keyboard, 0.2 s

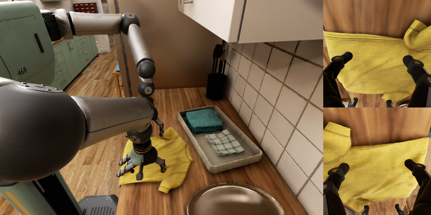R -80 562 423, -1 99 15, -100 -1 0, 100, tips 0 -61 145, 23 102 129, 0 57 147, -23 103 129. L -83 563 628, -1 99 -14, 100 2 3, 91, tips 0 57 146, 23 -103 129, 0 -52 147, -23 -103 129. Base. Camera 1524, -2 55 84, 100 4 0

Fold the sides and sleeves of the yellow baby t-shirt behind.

R> d7 r7 s6 x15 thumb 0 3 0 middle 0 -6 0 L> d8 r7 w6 q1 x15 thumb 0 -4 0 middle 0 7 0
